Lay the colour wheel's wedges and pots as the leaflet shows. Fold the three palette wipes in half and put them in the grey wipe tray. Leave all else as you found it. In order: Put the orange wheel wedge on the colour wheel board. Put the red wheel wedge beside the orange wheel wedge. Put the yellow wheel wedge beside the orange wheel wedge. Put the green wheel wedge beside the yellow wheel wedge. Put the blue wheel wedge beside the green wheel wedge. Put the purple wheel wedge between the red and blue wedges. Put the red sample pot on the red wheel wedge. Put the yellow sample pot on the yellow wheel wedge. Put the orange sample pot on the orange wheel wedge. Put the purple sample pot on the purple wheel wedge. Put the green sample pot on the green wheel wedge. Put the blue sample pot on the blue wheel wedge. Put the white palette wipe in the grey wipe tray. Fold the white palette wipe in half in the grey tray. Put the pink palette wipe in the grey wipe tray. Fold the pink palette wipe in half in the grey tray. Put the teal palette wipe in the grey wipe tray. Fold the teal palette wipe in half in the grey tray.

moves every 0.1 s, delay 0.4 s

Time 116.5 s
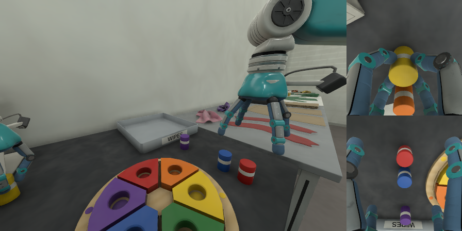C516 R542528314500600500400500505126t500428623i571500624m500572623r428500624e611481291 L407553299500600499548500588029t500520623i522500623m500478623r479500623e360470252

R500504500t500510499i490500499m500489499r511500499
R500504500t500506500i489500500m500489500r511500500
R500504500t500505500i488500500m500488500r511500500
R500504500t500505500i488500500m500488500r512500500
R500504501t500506500i488500500m500488500r512500500
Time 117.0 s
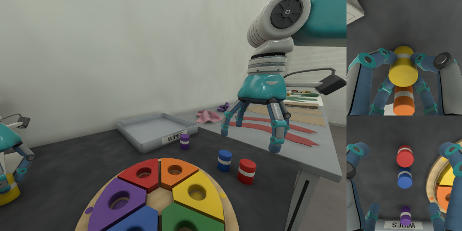C516 R542529314500600500400500505107t500440623i561500623m500560623r440500623e611482291 L407553299500600499548500588029t500520623i522500623m500478623r479500623e360470252

R500504501t500507500i488500500m500488500r512500500
R500504500t500508500i488500500m500488500r512500500
R499504500t500509500i490500500m500494500r510500500
R499504500t500509500i495500500m500495500r505500500
R500503501t500510500i496500500m500496500r504500500
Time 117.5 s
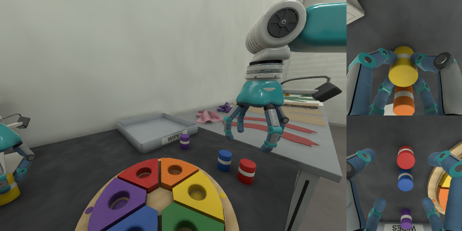C516 R542532315500600500400500505084t500447623i546500623m500545623r454500623e610483291 L407553299500600500548500588029t500520623i522500623m500478623r479500623e360470252

R500503501t500501499i497500499m500496499r504500499
R500504500t500504499i490500498m500490498r510500498
R500504500t500505500i499500500m500499500r501500500
R500504501t500505500i497500500m500496500r503500500
R500504501t500501500i504500501m500503501r496500501
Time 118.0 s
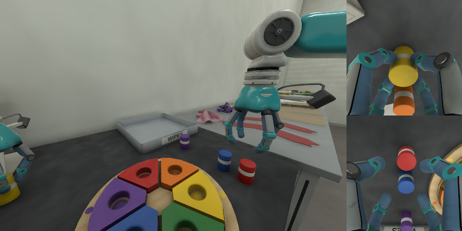C516 R542535315500600500400500505061t500461623i535500623m500536623r465500623e610484291 L407553299500600499548500588029t500520623i522500623m500478623r479500623e360470252

R500504500t500502500
R500504500
R500504500
R500504501m500501500
R499504501
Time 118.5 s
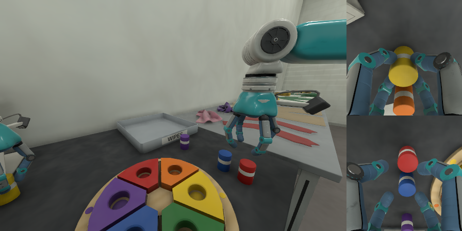C516 R542538316500600500400500505054t500464623i532500623m500531623r469500623e610486291 L407553299500600499548500588029t500520623i522500623m500478623r479500623e360470252

R499504500
R500503500
R500503500
R500504500
R500506500
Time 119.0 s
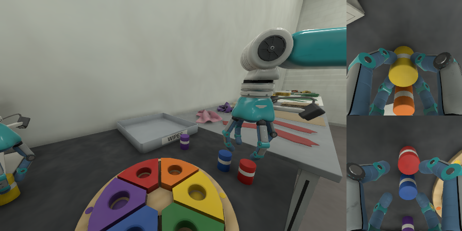C516 R541540317500600500400500505053t500467623i534500623m500533623r467500623e609487291 L407553299500600499548500588029t500520623i522500623m500478623r479500623e360470252

R500508500
R500511500
R500512499
R500511499e499503500
R500512499
